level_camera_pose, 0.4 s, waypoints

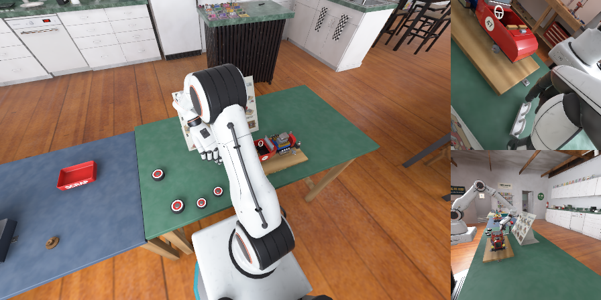R -65 709 516, 0 100 0, 67 0 -74, 59, tips 21 12 177, 21 121 178, 8 62 106, -14 57 93, -31 56 84. Base. Camera 733, 0 79 61, 100 0 0
R484677379500600500567500426059t500500500i500500500m500500500r500500500l500500500 B500500500

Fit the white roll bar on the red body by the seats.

R484678379499600500567500426052t500507500i500497500l501500499
